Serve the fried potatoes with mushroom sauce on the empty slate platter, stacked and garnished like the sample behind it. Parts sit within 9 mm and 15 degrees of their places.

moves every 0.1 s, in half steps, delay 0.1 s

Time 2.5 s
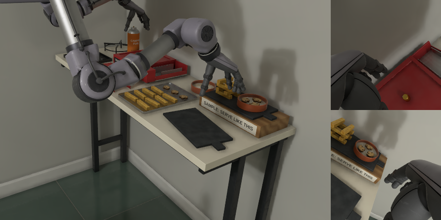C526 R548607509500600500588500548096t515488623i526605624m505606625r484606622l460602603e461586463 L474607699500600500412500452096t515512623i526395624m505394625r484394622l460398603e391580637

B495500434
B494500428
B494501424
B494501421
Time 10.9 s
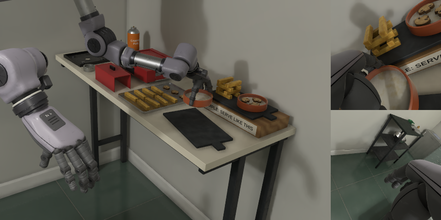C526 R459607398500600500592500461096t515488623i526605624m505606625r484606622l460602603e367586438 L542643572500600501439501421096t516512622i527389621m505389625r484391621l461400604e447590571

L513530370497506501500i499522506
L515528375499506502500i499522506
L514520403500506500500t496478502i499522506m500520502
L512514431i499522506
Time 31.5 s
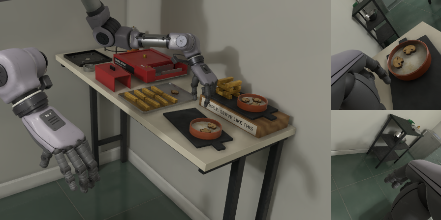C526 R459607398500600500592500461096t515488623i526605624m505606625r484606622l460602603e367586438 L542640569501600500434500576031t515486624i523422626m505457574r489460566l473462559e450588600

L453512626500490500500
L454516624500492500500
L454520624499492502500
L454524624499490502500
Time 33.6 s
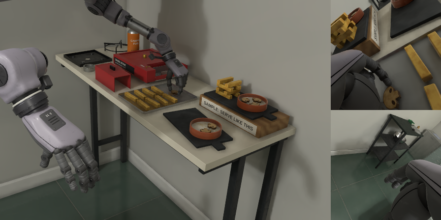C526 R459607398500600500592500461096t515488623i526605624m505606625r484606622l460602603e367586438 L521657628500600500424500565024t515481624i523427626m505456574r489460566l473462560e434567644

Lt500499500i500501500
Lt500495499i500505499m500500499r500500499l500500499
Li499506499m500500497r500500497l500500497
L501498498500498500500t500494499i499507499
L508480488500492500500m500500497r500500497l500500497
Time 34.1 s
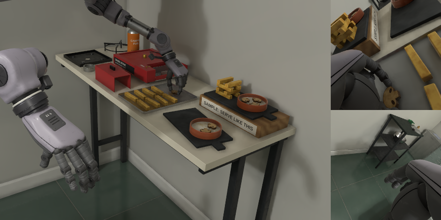C526 R459607398500600500592500461096t515488623i526605624m505606625r484606622l460602603e367586438 L521657628500600500424500565021t515479624i523429626m505457573r489460565l473462559e434567644

L517462473500482500500i500505499m500500497r500500497l500500498
L532462449502466501500t501496499m500500497l500499498
L546470424500450500500i500504499r500499498
L553474403500440500500
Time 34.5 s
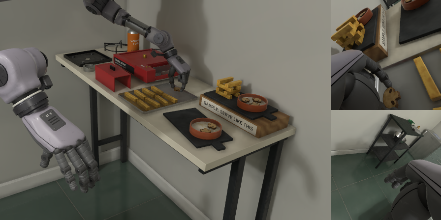C526 R459607398500600500592500461096t515488623i526605624m505606625r484606622l460602603e367586438 L524651622500600500416499554021t515479624i523430626m505457569r489460561l473462555e432569643

L557476390500430500500
L556478383501422498500
L547480374501420498500t501495500i500504499
L538486368503418499500t501494500i499505499m500499499l500500499
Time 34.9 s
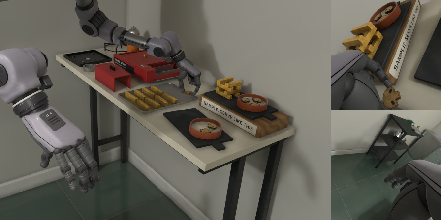C526 R459607398500600500592500461096t515488623i526605624m505606625r484606622l460602603e367586438 L536646600499600499400499506021t515479624i523430625m505457568r488459560l473461555e432587618

L529492366502418501500r500500499
L519496363502420501500t501494499m500500498
L510502359502420501500
L500508361502424501500
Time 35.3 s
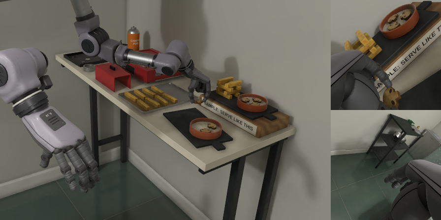C526 R459607398500600500592500461096t515488623i526605624m505606625r484606622l460602603e367586438 L542644572500600499414499448020t515478624i523430625m505456567r488459559l473461554e441593578

L492512369500426500500
L488518391500438500500
L490530430500462500500
L494534469500482500500
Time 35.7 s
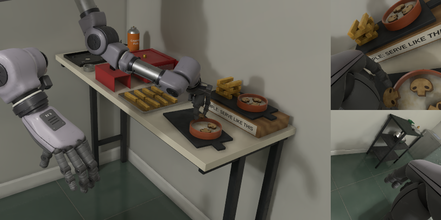C526 R459607398500600500592500461096t515488623i526605624m505606625r484606622l460602603e367586438 L541646545500600500452500412020t515478624i523430625m505456566r488459559l473461554e453582551

L497526492
L501512498500498500500t501496499
L500504500i500504499m500500501
L499502502r500500501
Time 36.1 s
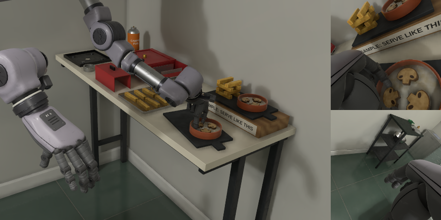C526 R459607398500600500592500461096t515488623i526605624m505606625r484606622l460602603e367586438 L540651541500600500459500409020t515478624i523430625m505456566r488459559l473461554e458577547

Ll500500501
Lm500500501
hold
hold
L499502502
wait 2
L497502501t501497500i500502500
Lt500499500i500501500
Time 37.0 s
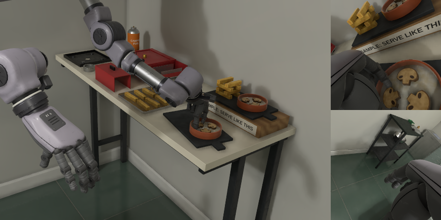C526 R459607398500600500592500461096t515488623i526605624m505606625r484606622l460602603e367586438 L540652541500600500459500409020t515479624i522431625m505456568r488459560l473461555e458578548

Lt500501500i500499500
hold
Lt500501500i500499500
L500498500t500502500i500498500
L500492500t500505500i501495500
L500482500t500505500i501493500m500500503r500501503l500501502
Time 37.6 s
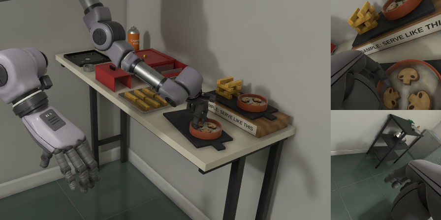C526 R459607398500600500592500461096t515488623i526605624m505606625r484606622l460602603e367586438 L540651541500600500459500409024t515481624i523428625m505456568r488459560l473461555e458578548

L498464504t500503500m500500505r500501504l500501503
L493450515t500497500i500502500m500500506r500501505l500501504
L476456553500506500500t500494500i500507500
L456470592500512500500i499509500r500500502
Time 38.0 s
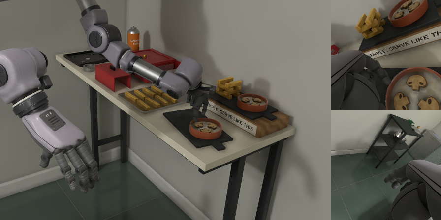C526 R459607398500600500592500461096t515488623i526605624m505606625r484606622l460602603e367586438 L539643544500600500459500409028t515483624i523425625m505457573r489460565l473463558e454580549

L437488610500514500500t500496500i500504500
L427496607500516500500t500497500i500503500
L419504595502516501500t500497500
L408512590502516501500t500496500
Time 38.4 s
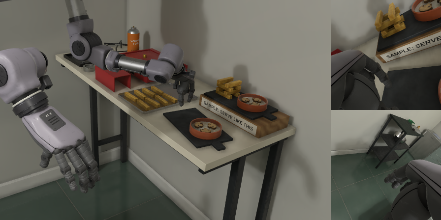C526 R459607398500600500592500461096t515488623i526605624m505606625r484606622l460602603e367586438 L525640566500600499449500414019t515478624i522431625m505456574r489460566l473463559e436593564

L401518578500514500500i500503499m500500499r500500499
L392522567500514500500t499500500i500500501m500501500r500500501
L389528555502514501500t499500500i500500501m500501500r500500501
L395532542502514501500t500495499i500504499m500500498r500500499l500500499
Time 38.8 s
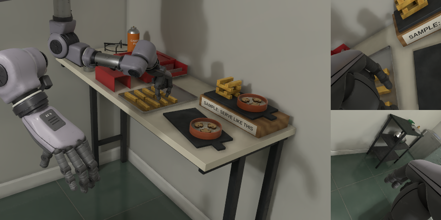C526 R459607398500600500592500461096t515488623i526605624m505606625r484606622l460602603e367586438 L503644582500600500440500420016t515475624i522433626m505457574r489460566l473463559e411597581

L414530529500510500500t500499500i500500499m500499500r500500499l500500501
L439526518500506500500i500499500l500500501
L473514507r500500501
L493506501
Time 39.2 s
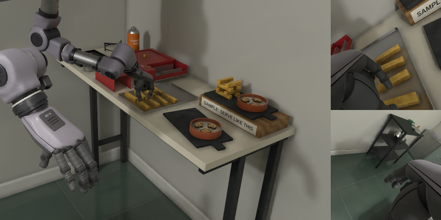C526 R459607398500600500592500461096t515488623i526605624m505606625r484606622l460602603e367586438 L486650588500600500434500424014t515474624i522433625m505456574r489460565l473463560e392593589

hold
hold
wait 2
L501498498
hold
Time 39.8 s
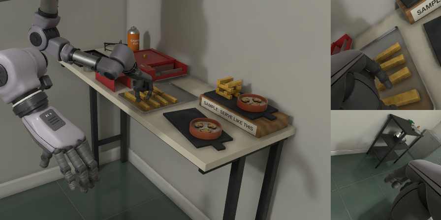C526 R459607398500600500592500461096t515488623i526605624m505606625r484606622l460602603e367586438 L486651588500600500435500424015t515474624i522433626m505456574r489460566l473463560e391593589

hold
hold
L501512503
L501522507t500498500i500502500
L500528504t501497500i500503500r500500499l500500499
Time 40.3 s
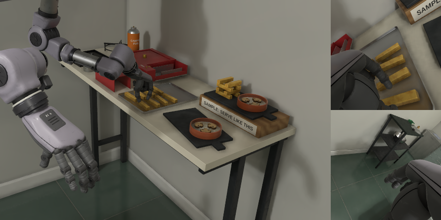C526 R459607398500600500592500461096t515488623i526605624m505606625r484606622l460602603e367586438 L486651588500600500435500424015t515474624i522433626m505456574r489460566l473463560e391593589

L499528502t501495499i500505499m500500497r500500497l500500498
L500518500t500498500i500502500m500501500r500501500l500500499
Lt500497500i500504500m500500501r500500501l500500501
Ll500500501
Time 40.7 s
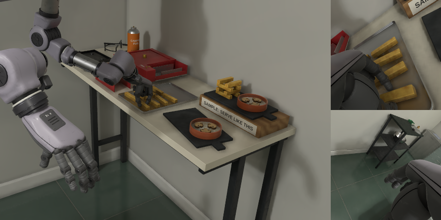C526 R459607398500600500592500461096t515488623i526605624m505606625r484606622l460602603e367586438 L486657589500600500435500424009t515470624i522437625m505456573r489460565l473463558e392593590

Lt500497500i500504500
Lt500497500i500504500
Lt500496500i500504500
Lt500498499i500503499
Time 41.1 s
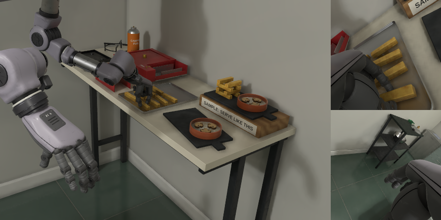C526 R459607398500600500592500461096t515488623i526605624m505606625r484606622l460602603e367586438 L486656589500600500435500424005t515468624i522440626m505456574r489460566l473463559e392593590

L501496498t500496499i499505498m500500497r500500497l500500498
L506478496
L519458493500502500500t501493498i500506498m500500497r500500497l500500497
L553454480500504500500m500500497r500500497
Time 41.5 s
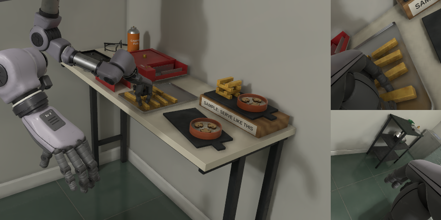C526 R459607398500600500592500461096t515488623i526605624m505606625r484606622l460602603e367586438 L487655588500600500435500424004t515468624i521442625m505456572r489460564l473463558e392593589

L590460466500506500500t501494499m500500497r500500497l500500498
L611470459500506500500m500500497l500499498
L617480457500506500500m500500497r500499498
L611496459500506500500
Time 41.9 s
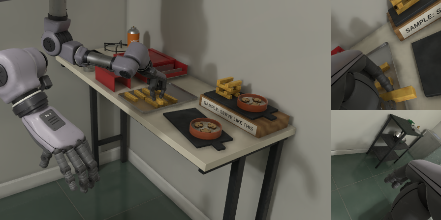C526 R459607398500600500592500461096t515488623i526605624m505606625r484606622l460602603e367586438 L504646582500600500432500427004t515467624i521442625m505456568r489460560l473462555e407596584

L614506458500506500500
L606518461500506500500
L594526464
L559534477499502497500
